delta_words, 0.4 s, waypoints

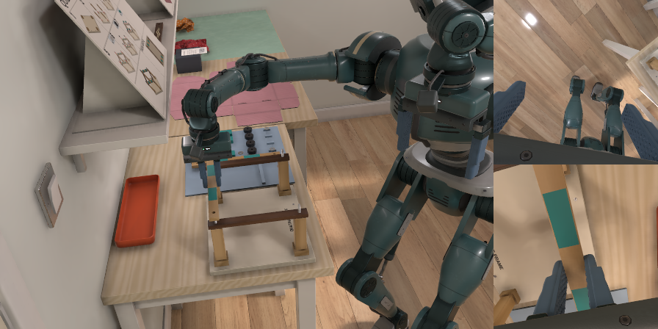R -140 678 976, 0 100 0, -100 0 -9, 21. L 266 442 667, 0 100 0, -65 0 76, 110. Base. Camera 840, -4 55 84, 100 8 0

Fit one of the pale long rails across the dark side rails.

R down 11 away 1 tipaway 0 close 21 L right 0 B500500500
